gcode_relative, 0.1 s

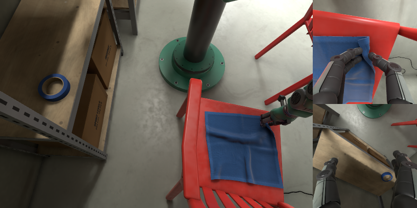R 533 0 911, 0 0 -100, -30 95 0, 126, tips 0 -75 146, 12 74 147, -12 74 147. L 0 691 453, 0 0 -100, -89 45 0, 13, tips 0 16 147, 12 -13 148, -12 -15 148. Camera 567 764 1226, -13 -38 -91, -95 31 1

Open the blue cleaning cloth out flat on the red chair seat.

T2 G91 G1 X-2.3 Y1.2 Z1.4 A0.0 B0.0 C0.0 S90.0
T2 M100 (thumb) 0.0 1.9 -0.2
T2 M100 (middle) 0.0 -3.9 -0.6
